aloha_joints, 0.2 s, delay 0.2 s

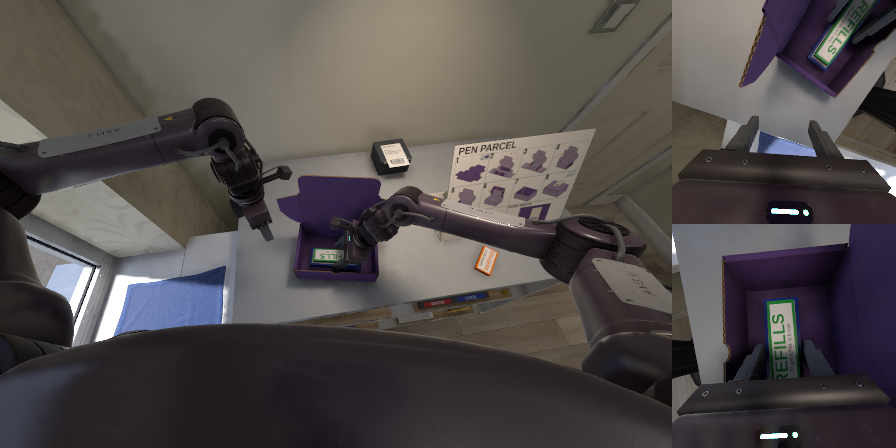R joints 59 31 -91 93 -50 -10 48, 418 20 823, -1 47 -88, 100 3 0, 56. L joints 84 52 -93 110 -84 -6 88, 431 215 953, 0 0 -100, -87 -50 0, 71. Torso joints 791. Base. Camera 124 6 1486, 52 4 -86, 8 -100 0
[1.474, 0.910, -1.631, 1.928, -1.463, -0.108, 1.535, 0.65, 1.027, 0.537, -1.584, 1.615, -0.871, -0.174, 0.845, 0.51, 0.791, 0.000, 0.000, 0.000]

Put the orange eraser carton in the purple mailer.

[1.475, 0.910, -1.631, 1.930, -1.464, -0.109, 1.536, 0.65, 1.072, 0.596, -1.537, 1.736, -0.950, -0.178, 0.918, 0.51, 0.791, 0.000, 0.000, 0.000]
